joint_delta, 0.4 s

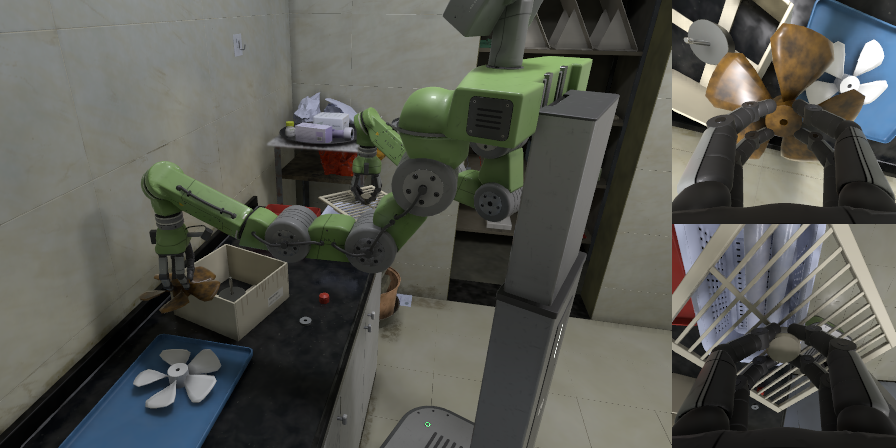R joints 10 -11 92 35 112 157 -108, 503 -268 199, 0 0 -100, -87 -50 0, 6, tips 20 -10 145, 18 12 145, -18 8 145, -18 -10 145. L joints 21 33 43 37 120 148 48, 602 400 183, 0 0 -100, -62 78 -1, 17, tips 19 16 146, 18 -16 146, -18 -19 146, -18 20 147. Torso joints 646. Base. Camera -257 941 788, 53 -73 -43, -81 -59 0

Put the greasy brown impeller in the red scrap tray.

R504502498499503499498494t495524486i505459469m505464472r506535478 L497498503500496502500486t500478490i500528486m500533484r501465482 B544437428
